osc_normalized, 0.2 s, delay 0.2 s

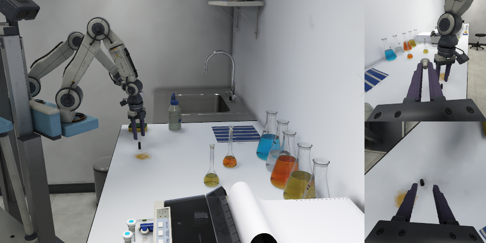R 524 -358 70, 11 5 -99, 99 1 11, 37. L 621 -267 241, -27 -95 -18, -96 28 0, 11. Camera -546 -1589 684, 71 63 -32, 66 -75 -1

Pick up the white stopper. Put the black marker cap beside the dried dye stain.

[0.029, 0.006, 0.080, 0.064, -0.178, 0.079, 0.00, 0.000, 0.000, 0.000, 0.000, 0.000, 0.000, 1.00]
